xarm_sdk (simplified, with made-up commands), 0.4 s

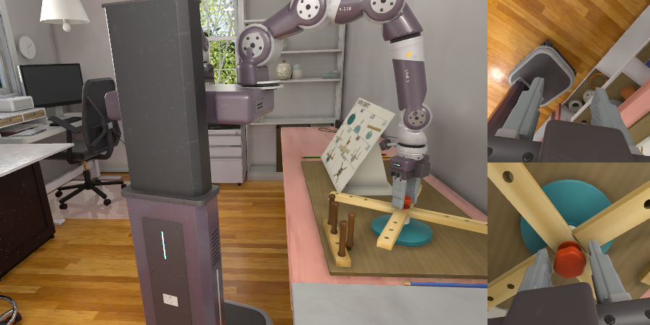R 52 -584 104, 0 0 -100, -77 63 0, 44. L 442 189 313, 0 0 -100, 64 -76 0, 56. Base. Camera -829 -474 472, 89 34 -30, 35 -94 -4
right.set_servo_cartesian([52.4, -583.5, 104.2, 179.8, 0.1, -129.3])
right.set_gripper_position(401)
left.set_servo_cartesian([441.8, 189.0, 313.1, 179.9, 0.1, 40.2])
left.set_gripper_position(506)
base.move(0.0, 0.0, 0.0)

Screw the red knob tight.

right.set_servo_cartesian([52.0, -584.0, 104.3, 179.8, 0.2, -79.0])
